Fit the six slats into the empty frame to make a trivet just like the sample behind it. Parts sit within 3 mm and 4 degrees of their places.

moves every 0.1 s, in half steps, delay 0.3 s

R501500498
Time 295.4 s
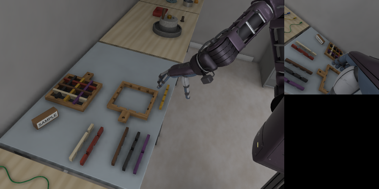C542 R539620389500600500410500543080t513490603i518589604m503590605r489590602l476588586e610551419

hold
Ri501500500r500491501l500498501
Rm501500500r500464495l502480506
Ri502500500m502500500r502446473l505455497
Rr502457456l506448473
Rr502480463l503468461
Rl502489470
Rl500500486
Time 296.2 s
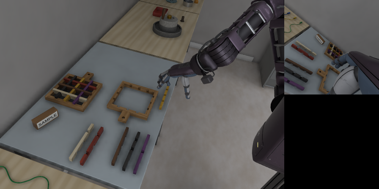C542 R539620389500600500410500543080t513490603i519589604m504590605r489553596l478566591e610551419

Rr500500495l501500495
Rr500500498l501500498 B503496504
Rr500500498l500500499 B510485514
Rr500500499 B520472527
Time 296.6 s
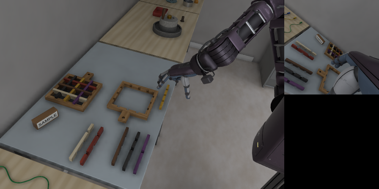C542 R539620389500600500410500543080t513489603i520589604m505590605r491533560l482532554e610551419

B527463536
B530460539
B528462536
B521471528
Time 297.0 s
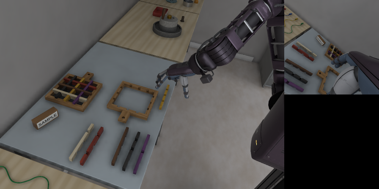C542 R537619390500600500408500540080t513489603i520589604m505590605r491533557l482532551e606550425

B510486514
hold
hold
hold
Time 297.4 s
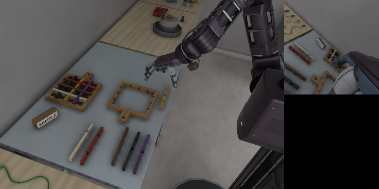C542 R528620402500600499405501530080t513489603i520589604m505590605r491533556l482532551e594551440

hold
hold
hold
hold
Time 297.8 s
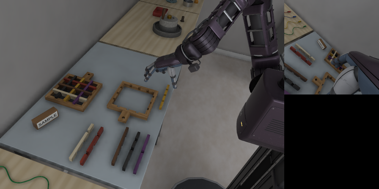C542 R529619399500600500404500530080t513489603i520589604m505590605r491533556l482532551e594550440

hold
R501494498e500494500
R501480498e500480500
R501462498e500464500
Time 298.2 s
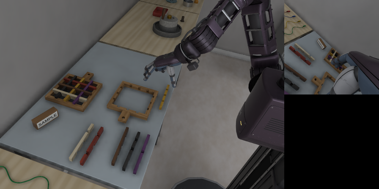C542 R529620401500600500405500530080t513489603i520589604m505590605r491533556l482532551e594551440

R501450498e502456501
R499446497e504456502
R499450497e502458501
R499456497e500458500
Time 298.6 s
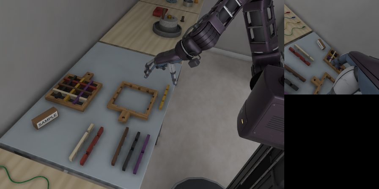C542 R529615401500600500405500530080t513489603i520589604m505590605r491533556l482532551e594547441

R501460498e498458499
R502468496e496458498
Re495472497
hold
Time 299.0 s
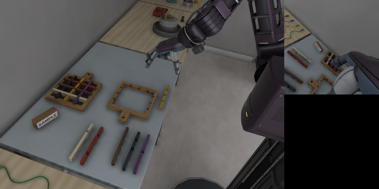C542 R529605401500600500405500530080t513489603i520589604m505590605r491533556l482532551e594538441

hold
hold
hold
R478520523t500504501i500495501m500495500e475524528
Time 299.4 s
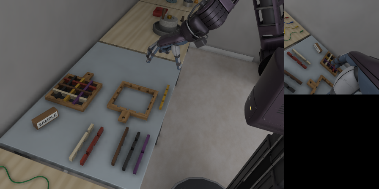C542 R529601400500600500404500530080t513489603i520589604m505590605r491533556l482532551e594532440

R454544549t500512501i500485501m500488500e459540545
R437568572501500503500t500511501m500488500e450554554
R433580581t500513500i500489500m500488500e447572565
R439588582500500504500t500511500i500489500m500488500e450590578
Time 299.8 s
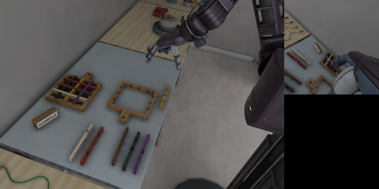C542 R527602402500600500404500530080t513490603i520588605m505589605r491533556l482532551e592533443

R450590582t500512500i500488500m500488500e459600580
R462590579502500505500t500513500i500489500m500488500e472604577
R474590574t500511500i500495500m500489500e483596567
R487590569503500504500t500508500i500495500m500495500e495592562
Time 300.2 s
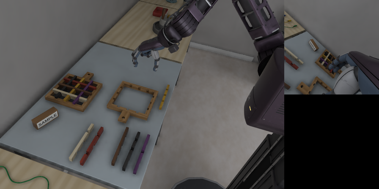C542 R514618418499600500404499529053t513506605i520571606m505573605r491533556l482532551e581548456

R496588564t500503500m500496500e505582554
R508588562500500504500t500502499m500498499e515580552
R519588558502500505500t501512497i499493498m500492498r500500498l501501498e524578551
R532588553t500501500i500499500m500499500r500500499l501501500
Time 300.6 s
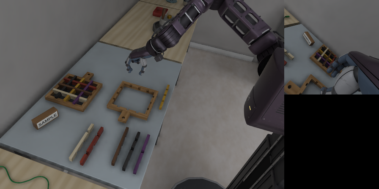C542 R508638435497600501404497529028t513519605i520561606m505560605r491533556l482532551e577568471

R543588549501500503500i500501500m500501501e538574545
R556590545501500503500l500500501e547576545
R568590543
R579588540501500503500m500501500
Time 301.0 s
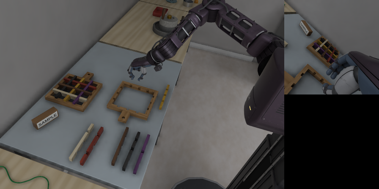C542 R510654446494600502405494529017t513525603i519555605m505555604r492533555l482533550e582584481

R587584535500500504500e578572537
R603564531502500505500
R611544528
R594534521
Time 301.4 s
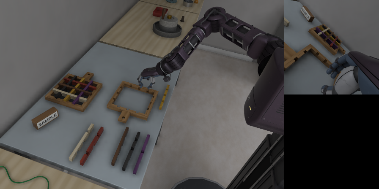C542 R524676457493600502405493529023t513521604i520558605m505558605r492533555l482533550e593599490

R568530510
R534518503500500500500
hold
R500500500
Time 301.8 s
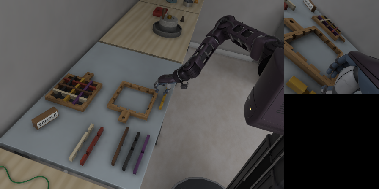C542 R545687464490599503405490529024t513521604i520558605m505558605r492533555l482533550e612609496

hold
R499502497
R495520496
R492536494
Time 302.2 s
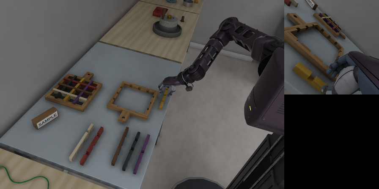C542 R550689464490599503405490529024t513521604i520558605m505558605r492533555l482533550e615610497

R494542495e476520491
R497536496
R499522497
hold
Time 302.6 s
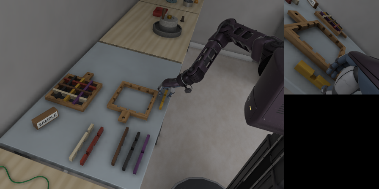C542 R549693464490599503405490529024t513521604i520558605m505558605r492533555l482533550e613612496

hold
hold
hold
hold
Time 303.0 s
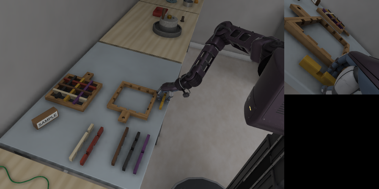C542 R549699464490599503405490529024t513521604i520558605m505558605r492533555l482533550e610615495

R499498497
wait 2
Rt500505500i500496500m500495500
hold
Rt500505500i500495500m500495500
Rt500504500i500495500m500495500
Rt500504500i500495500m500495500
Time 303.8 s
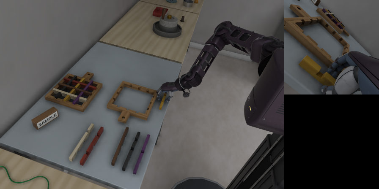C542 R548698464490599503405490529022t513522604i520557605m505557605r492533555l482533550e610615495

Rt500504500i500495500m500495500
Rt499500500i500495500m500499500
Rt500504499i500498500m500498499
Rt501512496i499496498m500495497r500501499l500500498
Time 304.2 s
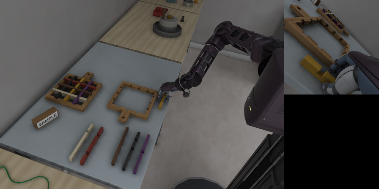C542 R548698464490599503405490529010t513527605i520551605m505550606r492533555l482533550e610615495

Rt502519493i499494497m500492496r500500497
Rt502519493i498492497m499492496l501500498
Ri498491497m499491496r500500498l501500498
Rr500500498
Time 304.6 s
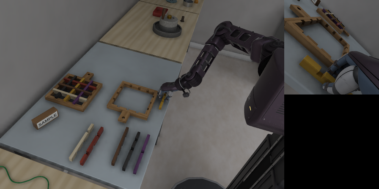C542 R548698464490599503405490529008t513528605i520549606m505549605r492534555l482533550e610614495

Rr500500498l500500498
Rr500500498l500500498
Rl501499501
hold
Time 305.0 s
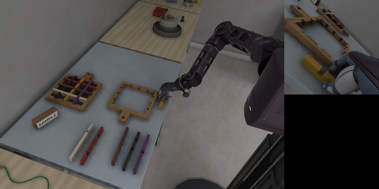C542 R548698464490599503405490529007t513529604i519549605m505549605r492534552l482533547e610615495

hold
Rl501499501
hold
Rl501499501
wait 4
R501484498
R501468498
R501452498
R501446498
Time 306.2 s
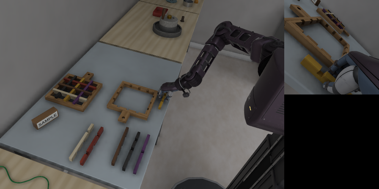C542 R548698464490599503405490529007t513529604i519549605m505548605r492533550l483531548e610615495

R501462498
hold
R499498497
hold
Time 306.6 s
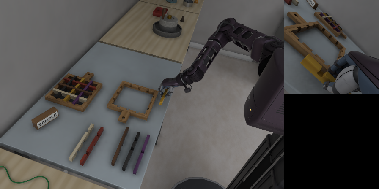C542 R549690464490599503405490529007t513529604i519549605m505548605r492533550l483531548e614610496

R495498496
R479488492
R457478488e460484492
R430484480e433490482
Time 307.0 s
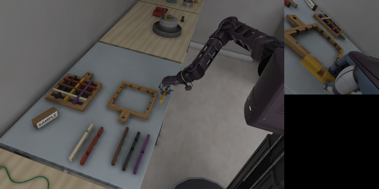C542 R549688464490599503405490529007t513529604i519549605m505548605r492533550l483531548e614609497

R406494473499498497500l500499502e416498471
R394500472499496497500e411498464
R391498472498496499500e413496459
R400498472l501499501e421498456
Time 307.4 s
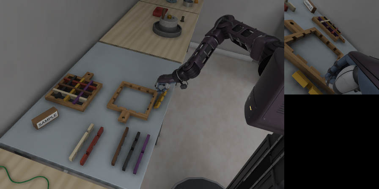C542 R540685462490599503405490529000t513538602i519545604m505543603r492533550l483531548e606607495

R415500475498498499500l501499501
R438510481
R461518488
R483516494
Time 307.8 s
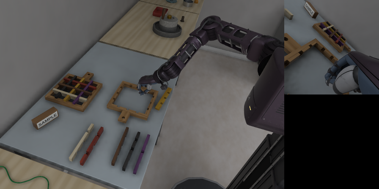C542 R518685456492600501404492527000t513539601i519545604m505543603r492534550l483530550e588607486

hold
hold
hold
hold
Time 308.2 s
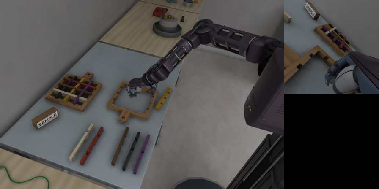C542 R508688454492600500404493526000t513539601i519545604m505543603r492534550l483529551e580609480

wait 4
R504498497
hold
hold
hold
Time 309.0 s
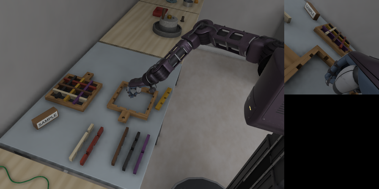C542 R508688454492600500404492527000t513539601i519545604m505543603r492534550l483529551e580609480

R501488498t499482503i501513501m500515503r500500503l500503500
R501478498
R501480498r500500503
Rl500501500
Rr500500502
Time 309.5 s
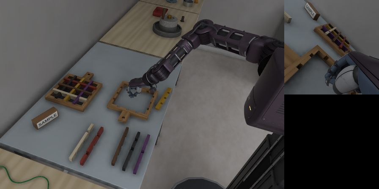C542 R508688454492600500404492527000t513538601i519545604m505543603r492534550l483529551e581609481

hold
R504498500t500495500i500505500m500505499l500501500
R525498512500502500500t500494500i500506500m500506499
R551498529502506501500
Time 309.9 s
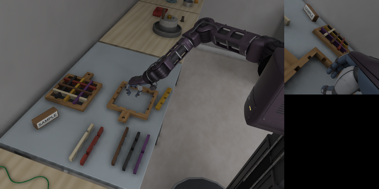C542 R508685454492600500404492527024t512521604i520558605m505558606r492533554l483532551e581608481

R577500543502508501500e563494544
R591500555502510501500e582490550
R600498559500510500500e595496547
R602500560500510500500e602498542
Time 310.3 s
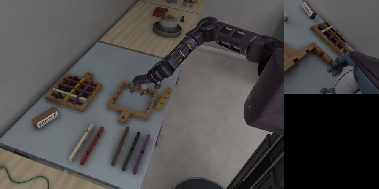C542 R513685457492600501404492528034t512516604i520563605m505563605r492534555l482533551e586608485

R602500560502510501500e609496536
R602500560502512501500e609496528
R595502556500510500500e607498518
R581510548500508500500e593502509
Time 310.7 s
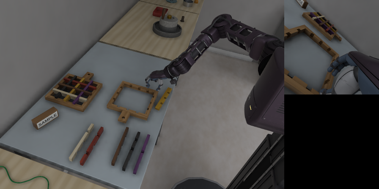C542 R536685471491600502407491536036t512515604i520564605m505564605r492534555l482533551e604606494

R561520536503506499500
R537528520501504498500
R515522510
R504508502500502500500
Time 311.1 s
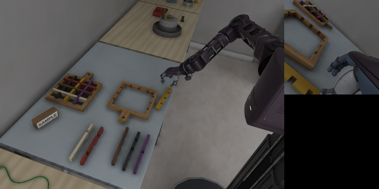C542 R555687482491600503410490542036t512515604i520564605m505564605r492534555l482533551e626606498

hold
hold
hold
hold
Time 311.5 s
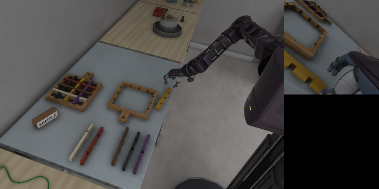C542 R558690484491600504411490544036t512515604i520564605m505564605r492534555l482533551e630607498

R498500499
R496500498
hold
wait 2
R499520497
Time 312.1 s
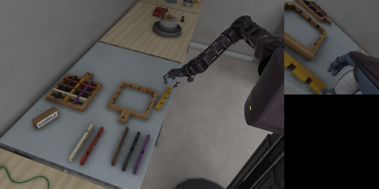C542 R558690484491600504411490544036t512515604i520564605m505564605r492534555l482533551e630607498

R499542497
R499546497
R498536499
R499520497
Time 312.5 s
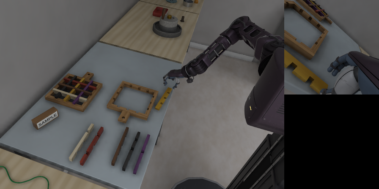C542 R558693484491600504411490544036t512515604i520564605m505564605r492534555l482533551e629608498

R501508498
hold
hold
Rt501504500i500495500m500496500
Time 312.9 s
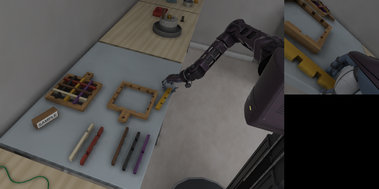C542 R557699484491600504411490544036t512515604i520564605m505564605r492534555l482533551e625612497

hold
Rt500505500i500495500m500496500
Ri500495500m500496500
Rt500504500i500495500m500496500
Rt500499500i500495500m500496500
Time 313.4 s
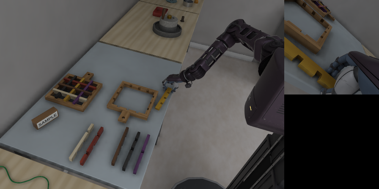C542 R558699484491600504411490544033t512516604i520562605m505562605r492534555l482533551e625612497

R498502499i500495500m500496500
Ri500495500m500496500
Ri500494500m500496500
Ri500500499m500496500
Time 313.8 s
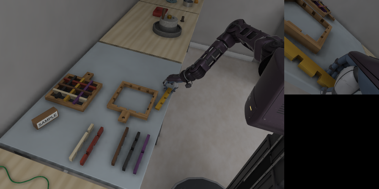C542 R558699484491600504411491544024t512518604i520555605m505556605r492534555l482533551e625612497

Ri500501499m500496500
Rm500498500
Rt501508499i499494499m500498499l500500499
Rt502515497i499490498m500495497r500500498l500500498
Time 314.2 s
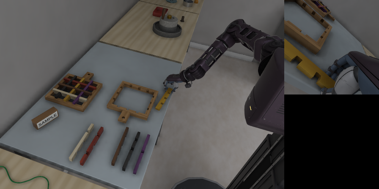C542 R557699484491600504411490544022t512517604i520551606m505552605r492534555l482533551e625612497

Rt502521495i498488497m500492496
Ri499490497r500500497l501500498
Rt502521495i498490497m500492497l501500498
Rr500500498
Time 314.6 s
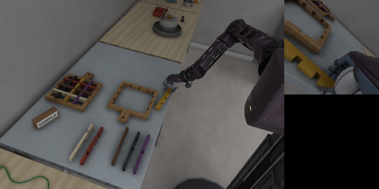C542 R558699484491600504411490544020t512517604i520550605m505551605r492534555l482533550e625612497

Rr500500498l500500498
Rr500500498l501499501
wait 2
Rl501499501
hold
Rl501499501
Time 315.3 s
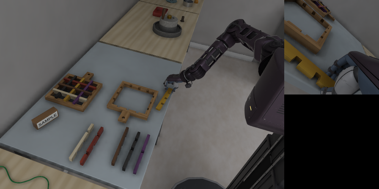C542 R558699484491600504411490544019t512518604i520550606m506550605r492533550l483532548e625612497

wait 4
R498494499
R498482499
R498462499
R501448498
R501438498
R501438498
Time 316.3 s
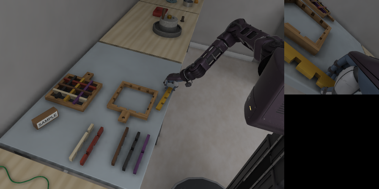C542 R557697484491600504411491544019t512518604i520550606m506550605r492533550l484531549e626611498

R499448497
R499460497
R498478499
hold
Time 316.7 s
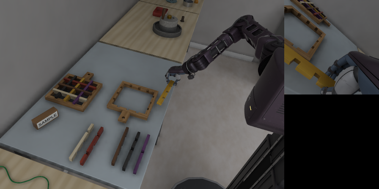C542 R558685484491600504411490544019t512519604i520550606m506550605r492533550l484531549e632606498

hold
hold
hold
B502505501
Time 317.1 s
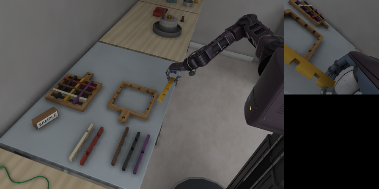C542 R557681484491600504411490544019t512519604i520550606m506550605r492533550l484531549e634605498

B505512504
R498498495 B508521507
B511530511
B514538513
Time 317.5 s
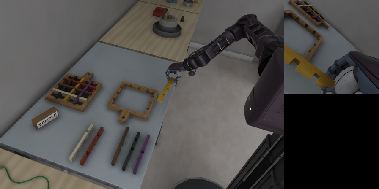C542 R557681484491600504410490544019t512519604i520550606m506550605r492533550l484531549e634605498

B517544515
B519551518
B521557520
B523561521
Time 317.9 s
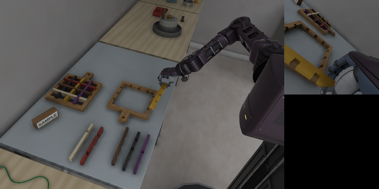C542 R544681469491600504409490540019t512519604i520550606m506550605r492533550l484531549e623605488

B524564522
B524565523
B525567523
B525566523
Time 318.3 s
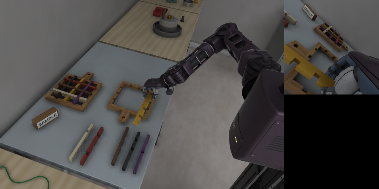C542 R523681443491600503407490535019t512519604i520550606m506550605r492533550l484531549e601605467

B524565523
B522562521
B521558520
B520553518
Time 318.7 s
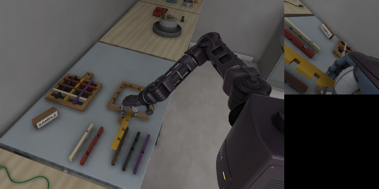C542 R501681411491600502405490529019t512519604i520550606m506550605r492533550l484531549e577605441

B518546516
B515539514
B512532511
B509524508
